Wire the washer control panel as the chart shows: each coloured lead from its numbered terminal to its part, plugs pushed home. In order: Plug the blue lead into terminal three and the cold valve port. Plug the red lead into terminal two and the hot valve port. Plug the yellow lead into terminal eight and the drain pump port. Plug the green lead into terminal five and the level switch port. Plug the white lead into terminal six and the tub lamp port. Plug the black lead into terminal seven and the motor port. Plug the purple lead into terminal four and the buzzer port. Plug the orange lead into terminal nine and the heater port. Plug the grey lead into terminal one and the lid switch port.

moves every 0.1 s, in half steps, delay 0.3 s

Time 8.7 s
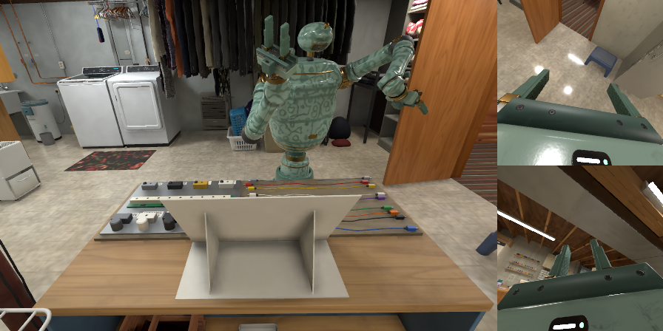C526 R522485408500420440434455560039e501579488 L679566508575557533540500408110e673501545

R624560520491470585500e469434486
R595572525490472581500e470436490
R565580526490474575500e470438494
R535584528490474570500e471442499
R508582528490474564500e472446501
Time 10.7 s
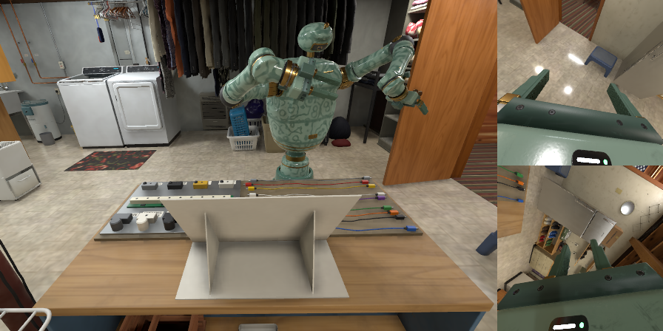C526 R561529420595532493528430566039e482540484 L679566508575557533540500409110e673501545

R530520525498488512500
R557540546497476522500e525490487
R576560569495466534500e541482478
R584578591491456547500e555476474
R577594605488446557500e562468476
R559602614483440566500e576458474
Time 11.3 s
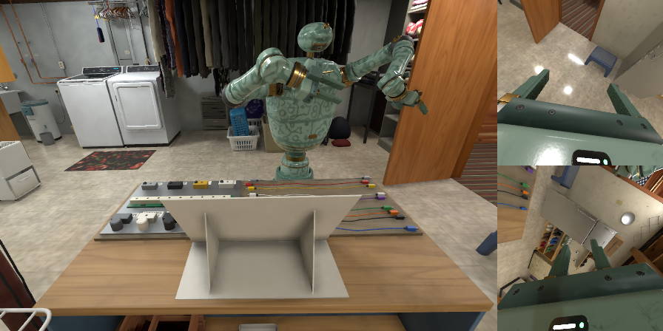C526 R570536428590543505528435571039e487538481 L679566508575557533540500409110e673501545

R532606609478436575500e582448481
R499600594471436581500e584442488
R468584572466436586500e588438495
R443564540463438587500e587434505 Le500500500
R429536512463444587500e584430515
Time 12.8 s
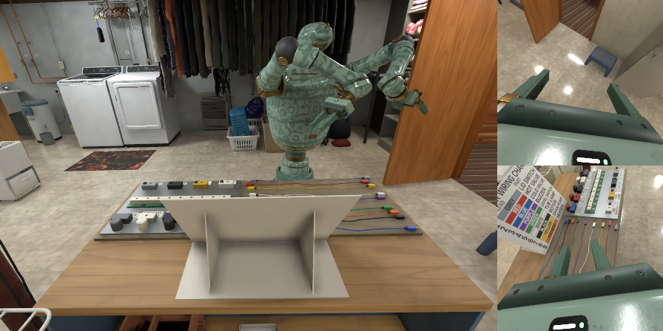C526 R558566455426558468460500592039e536501484 L679566508575557533540500409110e673501545

hold
R499504502 L500502500e494496500
R500516500e517492512 L500516500e478492495
R501532498502500501500e531492521 L498534499e469496492
R501544498e532504519 L501546498e468506489
R500554500e527516513 L501552498e473516487
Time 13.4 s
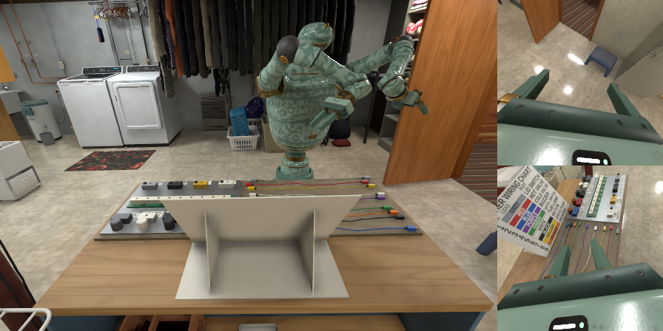C526 R558567455425558467460500592039e538501485 L679567508575557533540500409110e671501545

R500544500e520520509 L498544499e480518489
R499536502e515520505 L497538501e485520493
R499536502e515520507 L499536504e487520494
R499538502e518520508 L499538502e484520493
R499530502e515516511 L497530501e482516496
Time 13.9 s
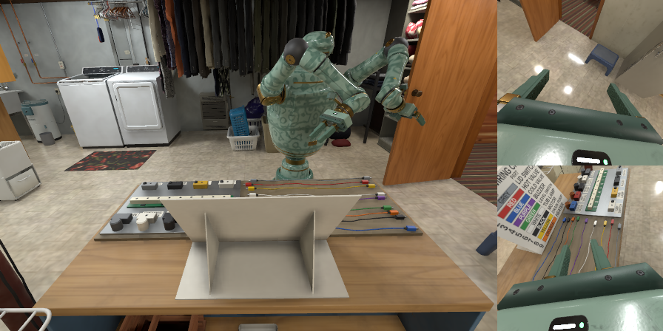C526 R558580455425557468460499592039e545505489 L680580508575557533540500408110e664505542

R499514504498500499500e510508516 L497514503e482506503
Re506498513 Le486498504
R499496504 L499496504
hold
hold
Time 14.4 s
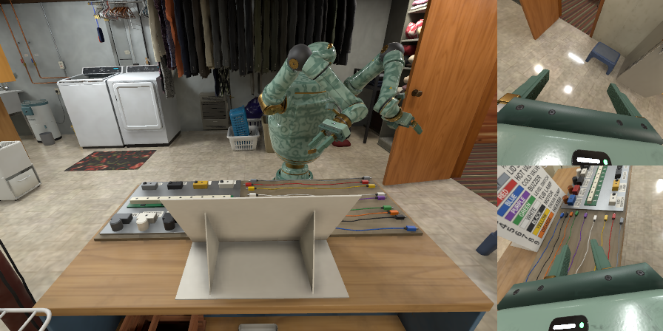C526 R558587455425558467460500592039e548508491 L679587508575557533540500408110e661508541

hold
B501500499
B503499495
B505497491
B508496486
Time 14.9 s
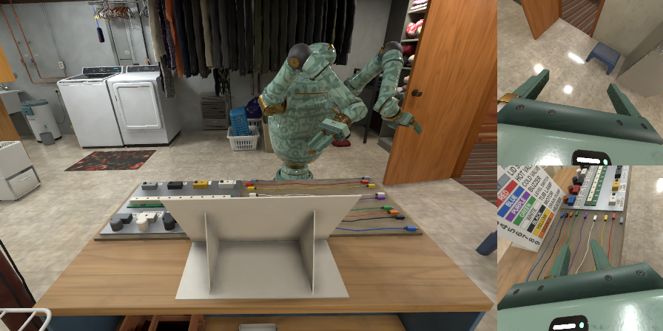C526 R558587455425558467460500592039e548507492 L679587508575557533540500408110e660508541

B511494481
B514493477
B516492473
B517491469
B519490467
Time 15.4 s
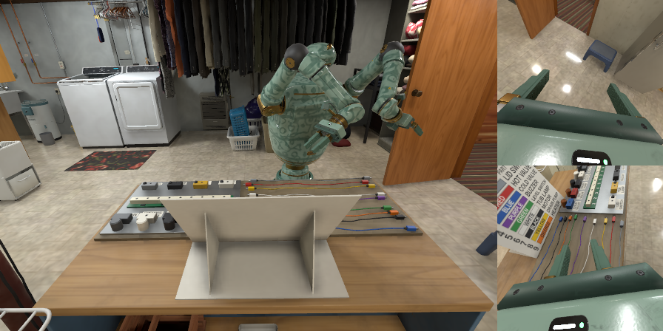C526 R552587452424557470464500593039e544507489 L675587500576557530536500407110e657508533

B521490465
B521489464
B521488463
B522489463
B522489463
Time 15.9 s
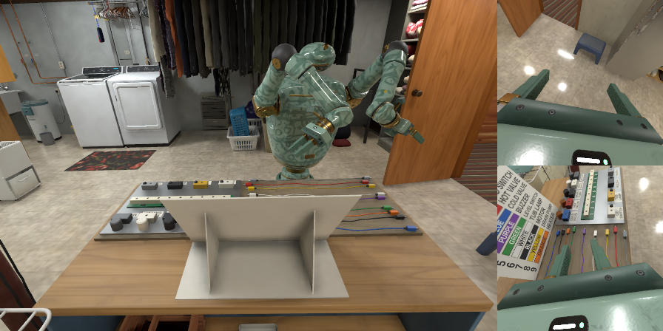C526 R532587443421558481477500597039e527507480 L661587474580557519523500403110e646508507

B520489464
B519490466
B518491469
B516492473
B514493477
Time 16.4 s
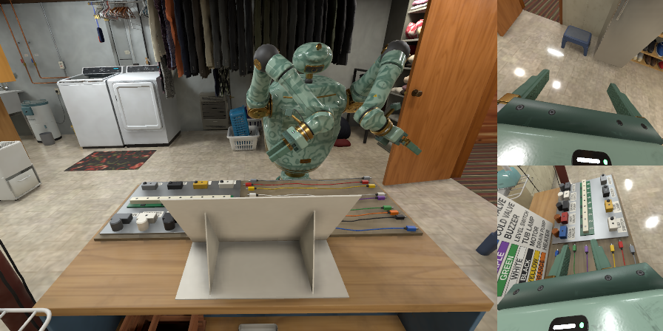C526 R512587437419558491489500599039e514507475 L644587451581557509511500401110e635508489

B512494480
B509496485
B506497490
B503498495
hold
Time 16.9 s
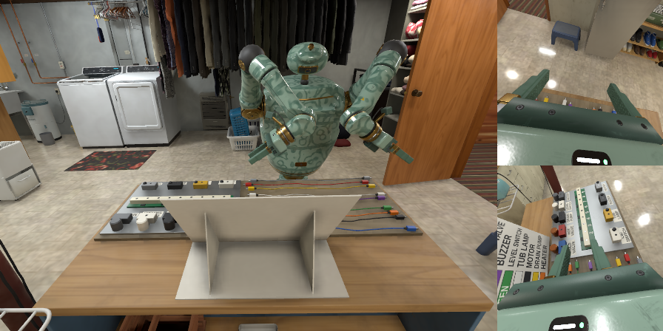C526 R495587434418558500500500600039e501507472 L628587434582557500500500400110e623508472

hold
hold
hold
R500500500 L500500498500500500496
R503506492e495514487 L501506488500502500500e511514489
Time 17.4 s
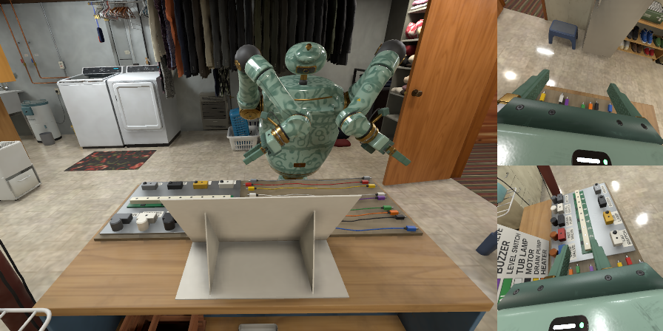C526 R493587434418558501501500600039e499507471 L626587432582557499499500400110e621508470

R508518477500500500494e489534473 L501516472500506500475e523532473
R515536454500502500500e489562453 L502536443500510500500e535562454
R523550435500502500490e494588440 L501550419500516500477e542590443
R526558423500502500500e500604440 L502558405500518500500e540608445
R526562421498502500494 L503562401498518500477
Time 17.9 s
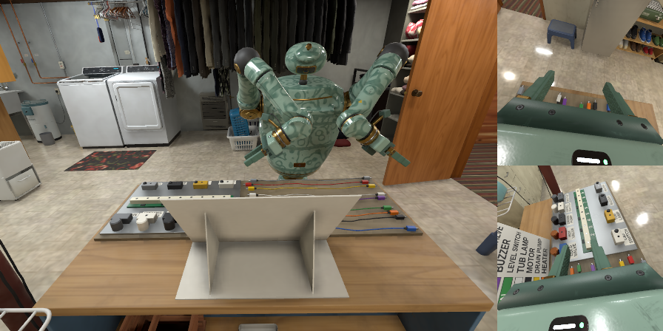C526 R494590430418558501501500600033e498515465 L626590428582557497496500400082e626515464

R524566425498502500500e524608459 L504564405498518500500e514606466
R525568431e525614469 L503566413498518500494e511610473
R517576448498500498500e526602481 L503576435498516500500
R510580467e523594489 L501580458
R506562485e510574495 L500560480496506500500
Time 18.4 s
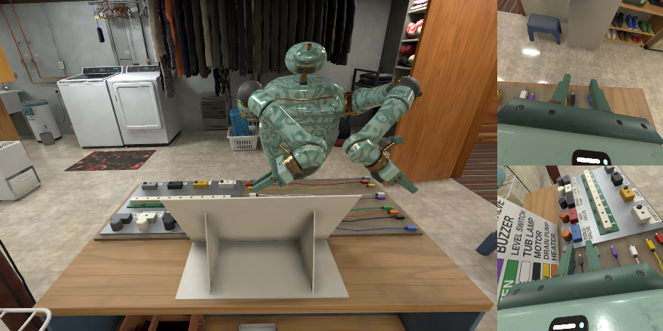C526 R501607409418557504505499600022e503545452 L626607402580558485481501402030e631545452

R502538496 L499538494
R500518500 L498518500
L498506502500502500500
R500500502500500500500
R500500502
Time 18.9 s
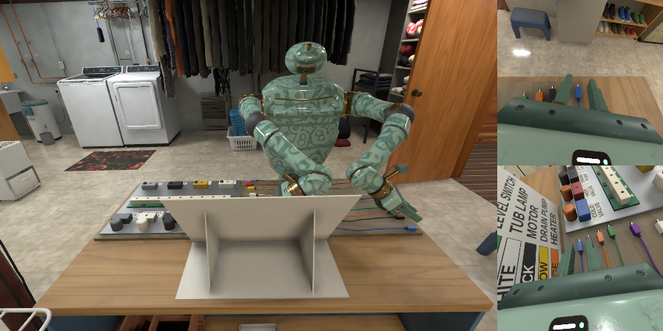C526 R503622403418557504505500600022e506561451 L626622394579557480476500403030e629557451

hold
hold
hold
hold
hold
hold
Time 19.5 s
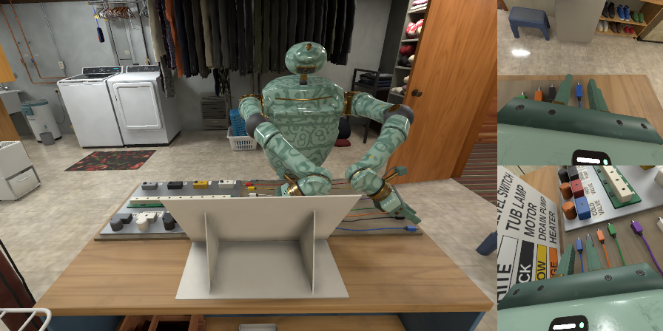C526 R503624403418557504505500600022e506561451 L626623394579557479475500403030e629558451

L498498502
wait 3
R498512496500500500491
R495522492
R495524494
R498518498
R502516502
R502516502
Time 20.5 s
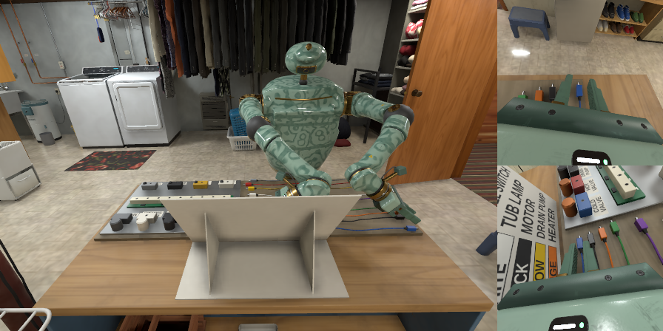C526 R502627402418557504505500600013e507564451 L626623394579557479475500403030e629558451

R500514502
R500508500
R500504500
hold
hold
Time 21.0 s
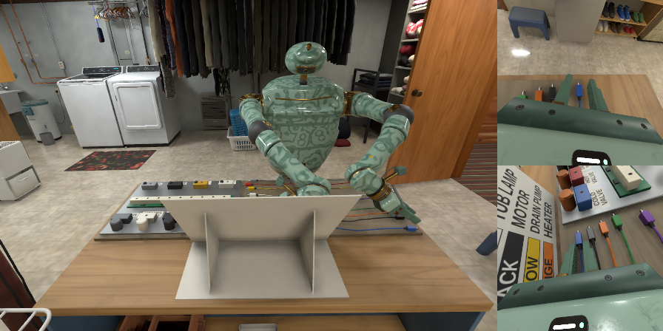C526 R502631402418557504505500600013e509569452 L626623394579557479475500403030e629558451

R500498502500500500487
hold
hold
hold
hold
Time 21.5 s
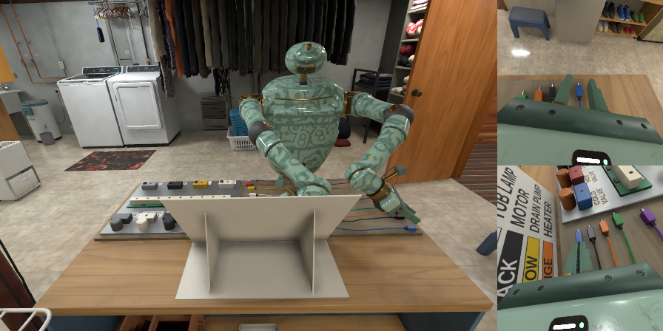C526 R502632402418557504505500600002e509569452 L626623394579557479475500403030e629558451

R500498498
R499496494
R499496494
R499498494
R500500496
R500500500500498500519
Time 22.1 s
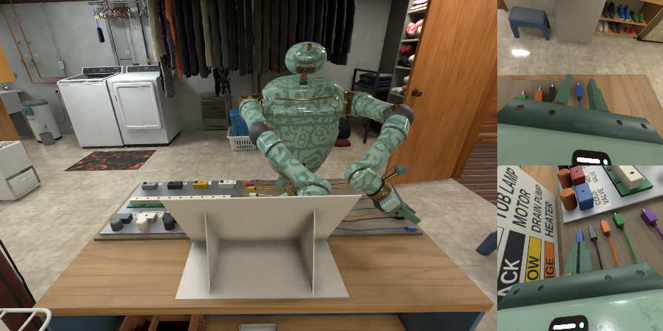C526 R502631401418557504505500600002e510570452 L626623394579557479475500403030e629558451

hold
hold
hold
hold
hold
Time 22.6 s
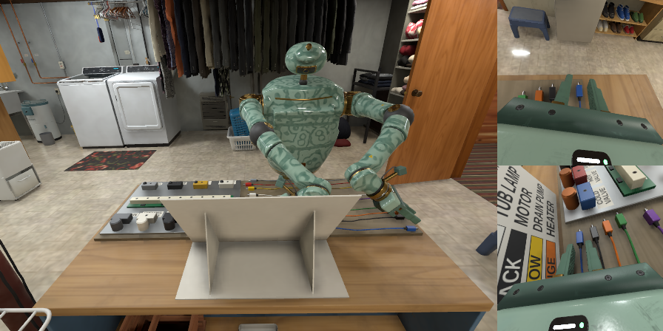C526 R502632400418557504504500600021e510570452 L626623394579557479475500403030e629558451

R500498500 L498502498
R500498500498500500503 L496508496
R498500500 L494514497
R494498501 L494518497
R482498502 L498526496
R472498503 L500530498
R476502503 L498528500
R486504501500500500494 L498520502498500500494
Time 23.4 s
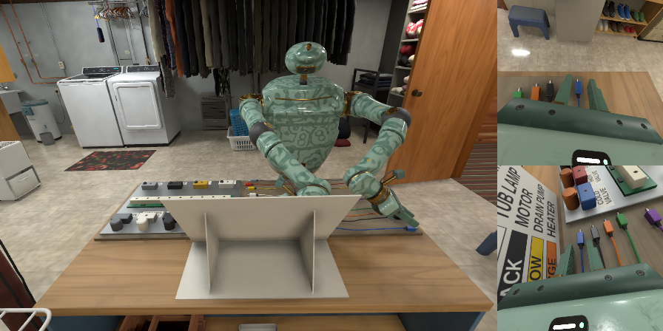C526 R501631400418557503504501600024e508569452 L625627393579557480475500403030e627562450

R496504502 L500510502
R500502504 L502504500
hold
L500504502
R500500502500500500482 L500504502500500500476
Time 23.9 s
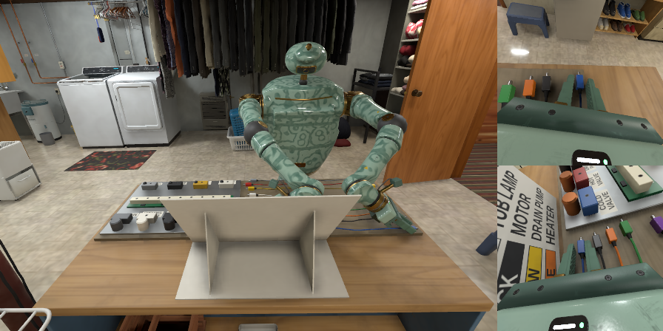C526 R497632400418557503504500600018e505569452 L625632393579557479475500403024e625566450

hold
hold
hold
hold
hold
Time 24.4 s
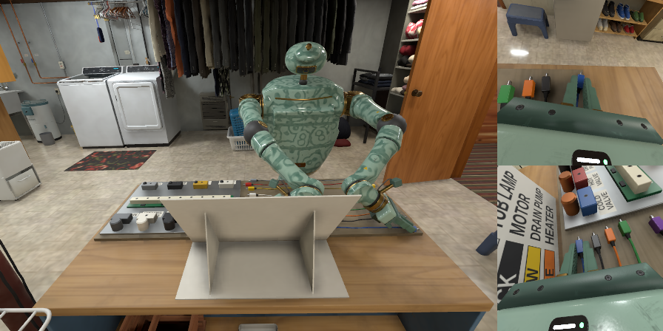C526 R497632401418557503504501600012e505569452 L625632393580557479475500403012e625566450

R500488500 L500488502
R502472500498502498500 L496472502498498502500
R503452506497502490500 L487452507495494509500
R501442514496504478500 L474442517494488521500
R500444520492508463500 L461442526490480537500
R501452526491510451500 L449450534485472552500
R503454530488510441500 L440454539482468560500
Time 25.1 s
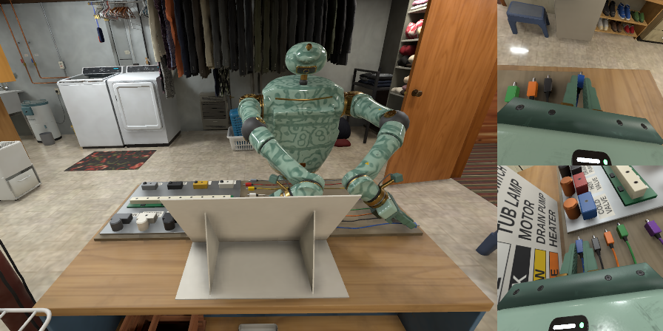C526 R498625401421562503505502600012e498559451 L623626394577560480478496403012e628558450

R503454530487512437500 L436454541483466564500
R501454530487512437500 L436454541483466566500
R501456530487510437500 L438456541483468564500
R501456530487510437500 L440456541483468564500
R501456530489512435500 L438454541483466566500
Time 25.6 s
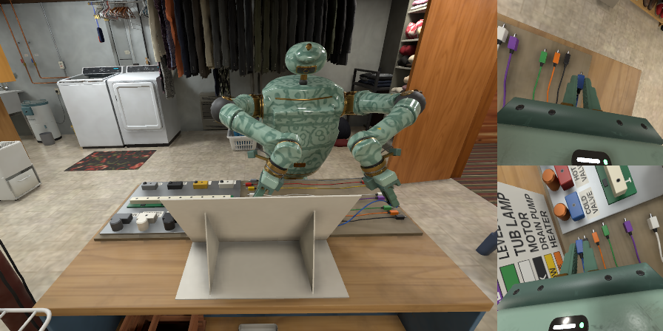C526 R499612408461592499517508598012e467546460 L608612403542589484512478403012e643544455

R503456530489510437500 L438454541483466566500
R503458530487510439500 L438456541483468564500
R501460530487510439500 L440460539483470562500
R501462528488510443500 L446462536484472558500
R500470518491508457500 L461470526489478543500
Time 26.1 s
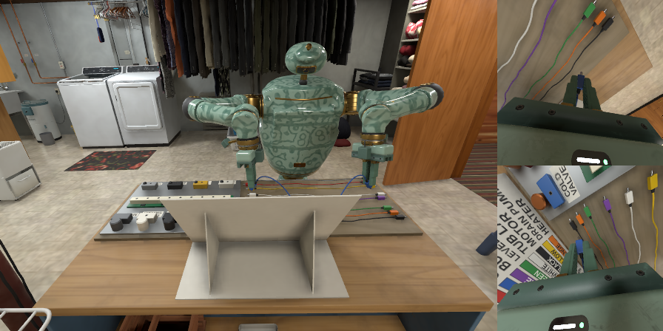C526 R499600417518598487531506595012e440551479 L591600414490596473554482418012e662543464

R499482512495504474500 L476482517493488527500e520504514
R500494504497500488500 L489492507498494514500
hold
R500498502
hold
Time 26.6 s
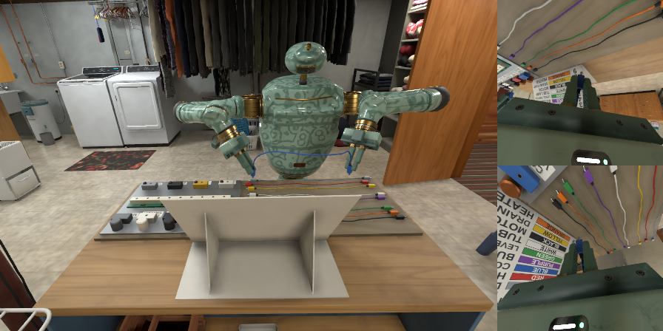C526 R500593422552582477539501592012e431557493 L580593421462582458573499432012e670546469

hold
hold
hold
hold
hold
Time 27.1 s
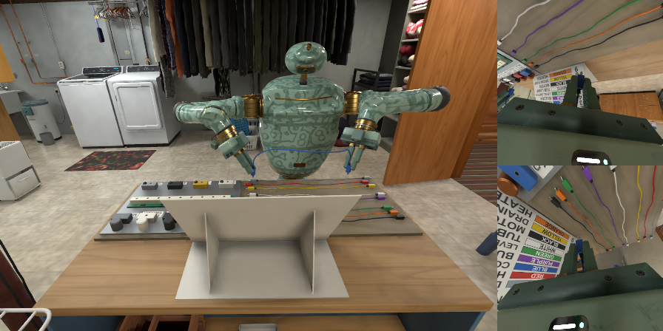C526 R500593422552582477539501592012e430557493 L580593421461582458573500432012e670546469

hold
hold
hold
hold
B500498499
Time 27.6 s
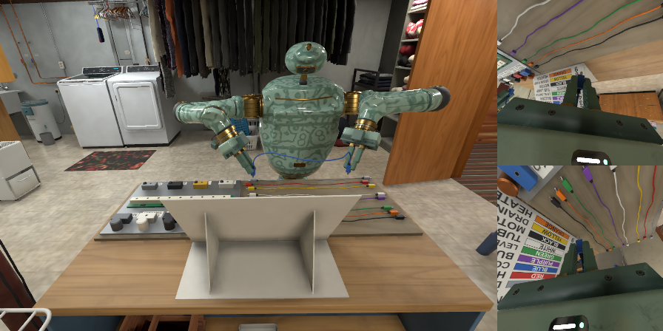C526 R500593422552582477539501592012e430557493 L580593421461582458573500432012e670546469

B500492493
B499481484
B497469475
L492498503 B496460468
L494498503 B496455463
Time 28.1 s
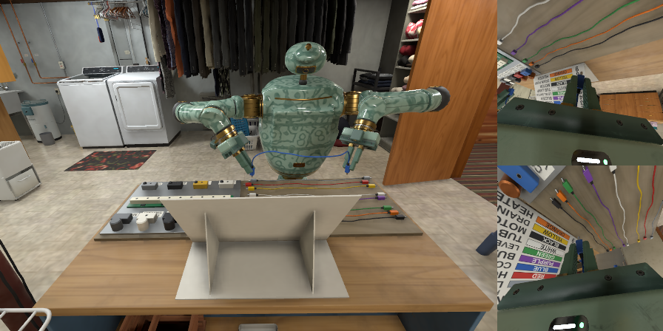C526 R498593422552582477540501592012e428557494 L578593421460582458573500431012e667546468

B496452461
B496453462
B496457465
R502498501 B497464471
B498475480
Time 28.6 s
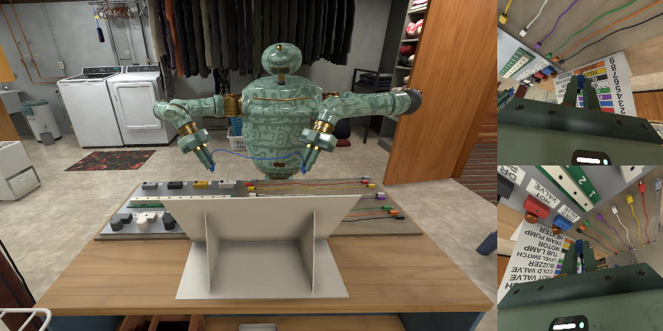C526 R455593436549582470552501585012e394557519 L534593423455582464563500422012e626546457

B499487489
hold
hold
hold
hold
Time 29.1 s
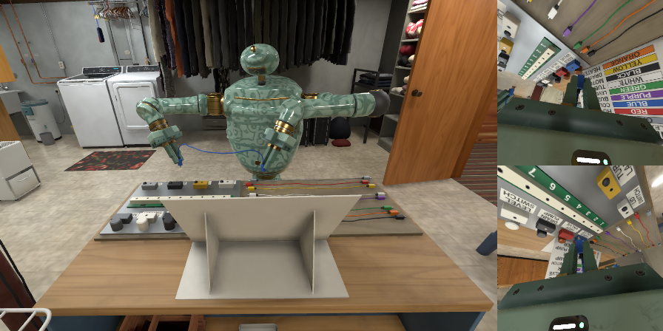C526 R432593446546582466559501581012e381557531 L509593427453582468556500417012e608546454

hold
hold
hold
hold
hold
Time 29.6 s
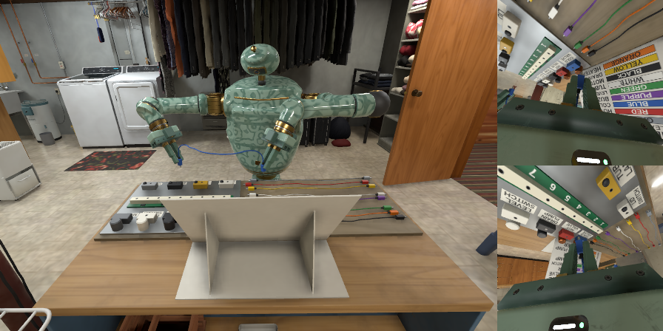C526 R432593446546582466559501581012e381557531 L510593427453582468556500417012e608546454

R509502497 L485502493
R522506490 L462506482
R538512481 L430512463
R550516474 L405518451
R558520471 L390522445
R558522473499500498500 L392524446
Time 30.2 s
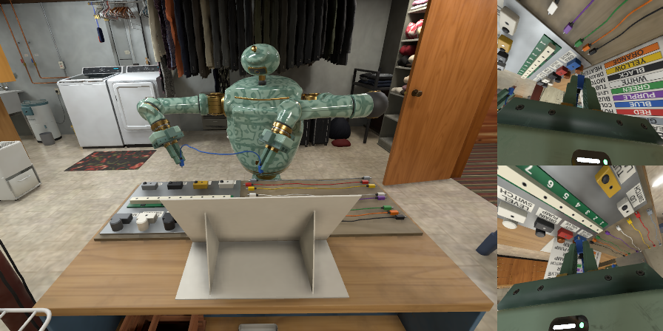C526 R435593445546582466559501581012e381557529 L506594425453582468556500417012e604546452

R548534479 L411534457
R535548484 L436550469
R518564492500500500500 L466566482
R508574497 L489574493498498501500
R500558500e502522499 L500558500
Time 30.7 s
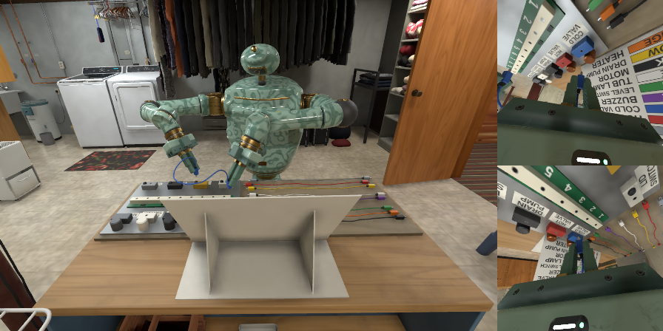C526 R449601437546582466558500581012e386559517 L479601411453583468556500417012e576552445

R499532503e499506503 L501534502
R499514503 L501516502
R501504502
hold
hold
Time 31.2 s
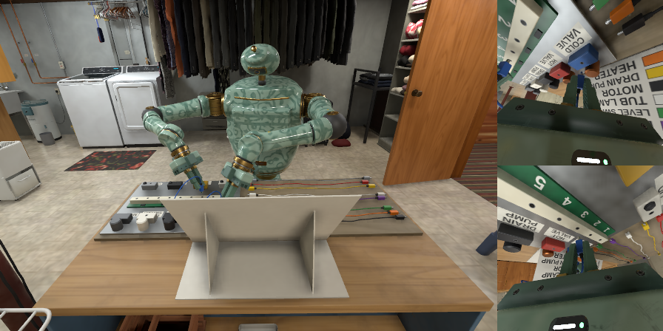C526 R451616436546582466558500581012e387566515 L474617409453582467557500418012e570562444

hold
hold
R500500500
L501502502
R499504503 L501506504
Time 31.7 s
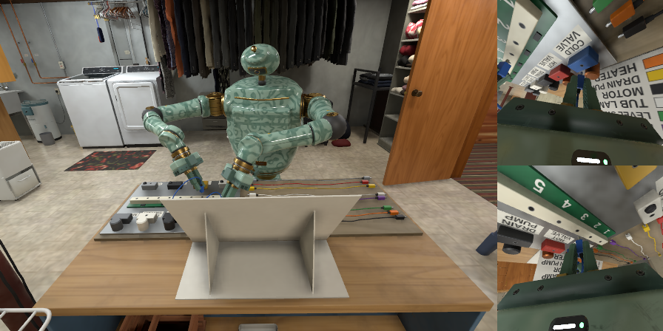C526 R451617436546582466558500581012e387566515 L474618409453582467557500418012e570562444

R497510503 L501510504
R499514503 L501514504e500500500
R498514501 L501514502
R501514502 L500512500
R501512502 L503512501
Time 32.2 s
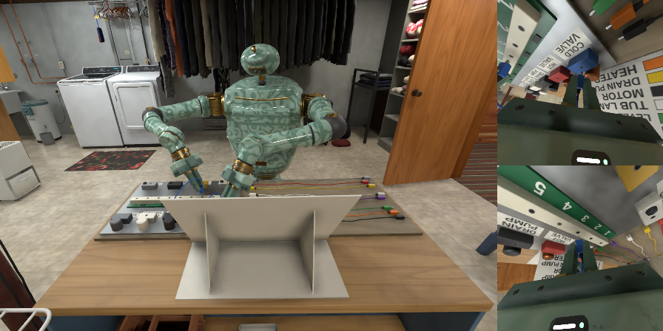C526 R451618436546582466558500581012e387567515 L474619409453582467557500418012e570563444

R499514503 L503516501
R499518503 L503518501
R498520501 L503520501
R498522501 L503522501
hold
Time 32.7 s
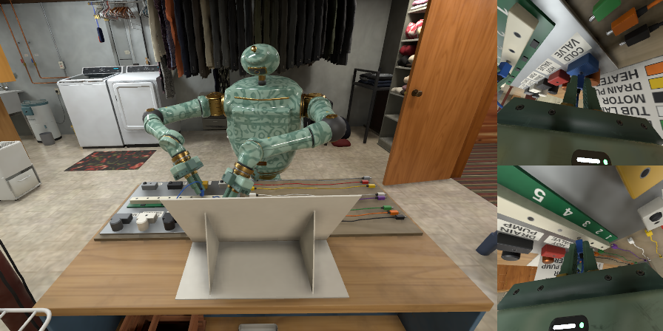C526 R451621436547581465559501581012e387568515 L474622409452581467557500418012e570564444

hold
hold
hold
hold
R500504500 L503504501
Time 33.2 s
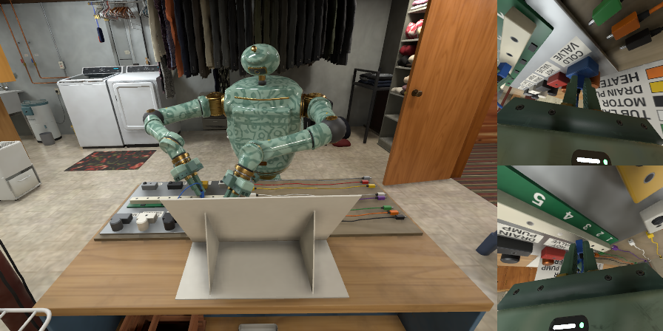C526 R451623436547581465558501581012e387569515 L474624409452581466557499418012e570565444

R500498500 L503498501
R501496502 L503496501
hold
hold
hold
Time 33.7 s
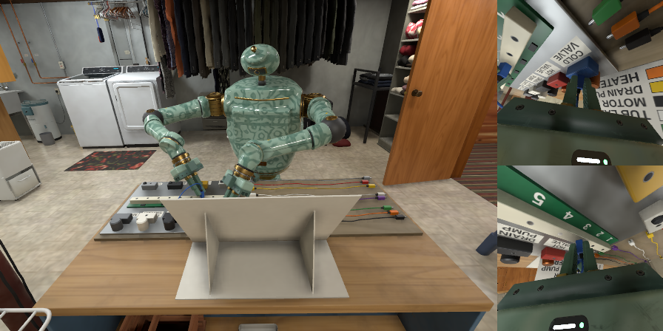C526 R451623436547582467558500581012e387569515 L474624409452582467557500418012e570565444

R499496503500500500510 L503498501500500500510
R499498503500500500509 L503498501500500500509
hold
hold
R497494503 L504494505
R490480508 L511480509
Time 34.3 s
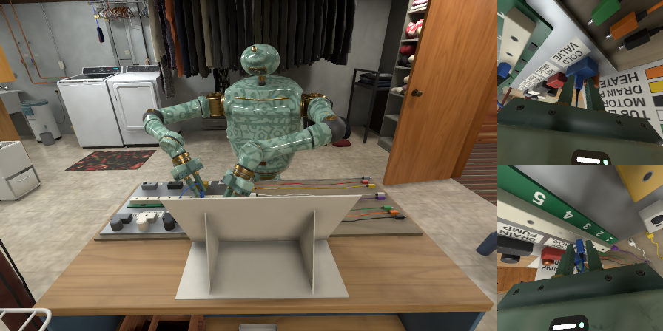C526 R451622437546582466558500581021e387568515 L475623409453582467557500418021e570565444

R480462515 L522462516
R472444522 L531444523
R470424523 L531424523
R475410519 L524410521
R482412515 L518412515
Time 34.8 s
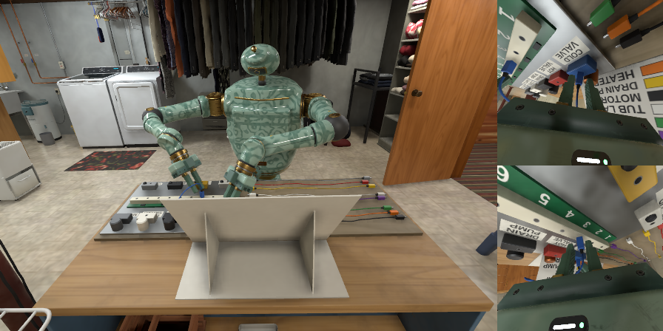C526 R447617439546582466559500581021e385565520 L478618412453582467557500418021e576560444

R491430510 L511430509
R495456504 L506456504
R498482501 L501480504
hold
hold
